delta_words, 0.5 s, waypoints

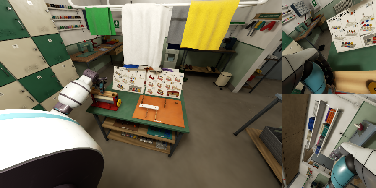R 648 340 -163, 25 -15 96, 97 -3 -25, 119, tips 21 -14 152, 30 130 154, 6 130 155. L -380 555 745, 0 100 0, 27 0 -96, 44, tips 21 -26 153, 30 -91 154, 5 -90 155. Base. Head 37 39. Camera 751, 0 63 78, 100 0 0

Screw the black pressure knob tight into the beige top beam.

R right 0t500500500 L away 2 ccw 33 tipleft 1 close 25t501483498i499513498m501508499 B500500500 E499500
